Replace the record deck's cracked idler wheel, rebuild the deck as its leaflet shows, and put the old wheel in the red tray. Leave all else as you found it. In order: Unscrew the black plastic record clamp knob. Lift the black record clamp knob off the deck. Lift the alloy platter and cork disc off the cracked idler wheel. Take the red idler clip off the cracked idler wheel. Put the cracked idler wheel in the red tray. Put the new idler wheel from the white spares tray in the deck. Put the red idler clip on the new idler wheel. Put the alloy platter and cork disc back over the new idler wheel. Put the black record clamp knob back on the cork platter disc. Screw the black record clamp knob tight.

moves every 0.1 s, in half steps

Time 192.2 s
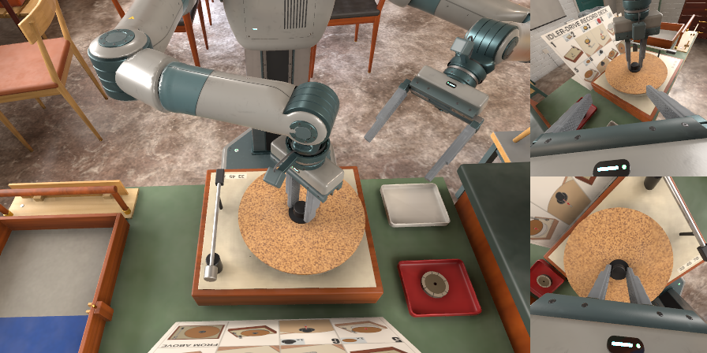C554 R512653339500600500433500575051e435588377 L558633356439557445433500574128e659623445

hold
R500498503
R500484503
R500458503
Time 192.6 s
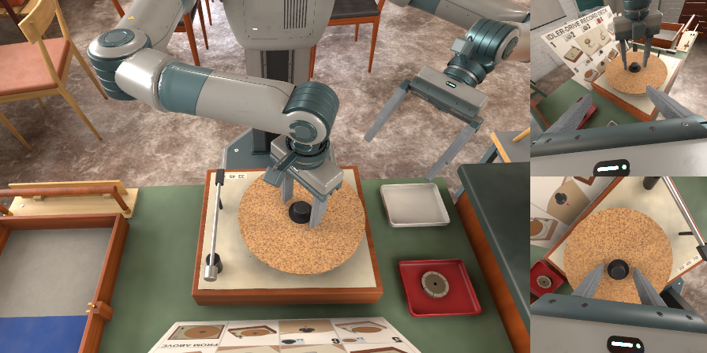C554 R512653339500600500434500575069e435588377 L558633356439557445433500574128e659623445

R500430500495496494500
R502410499489488486500
R496406501483480480500
R483410508476474475500
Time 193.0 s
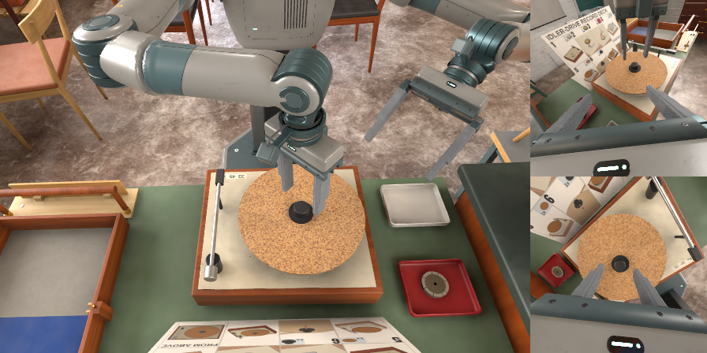C554 R512639339507600494429509570069e431583378 L558633356439557445433500574128e659623445

R466422515474472475500
R448440524470472473500
R434454532468472474500
R425464536468472474500
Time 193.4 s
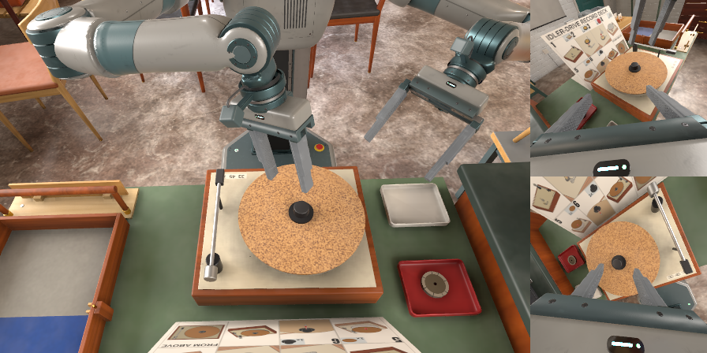C554 R504630342523595480422530555069e412581382 L558633356439557445433500574128e659623445

R422466539468472477500
R420466540468472477500
R418466541468472477500
R418466541466472475500
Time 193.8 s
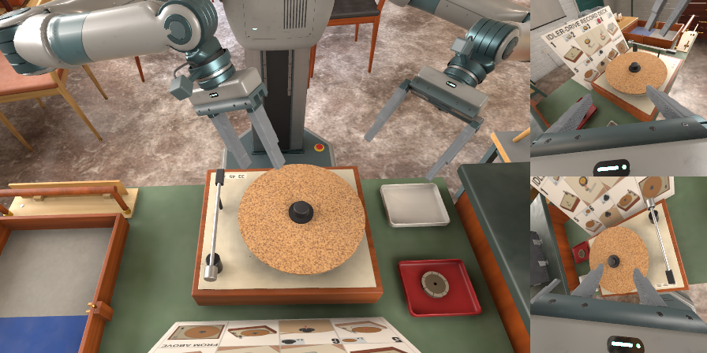C554 R492625348539586468420549536069e389585392 L558633356439557445433500574128e659623445

R418466541468472477500
R421466542468472477500
R432470536473476480500e394532595
R449476528479482486500
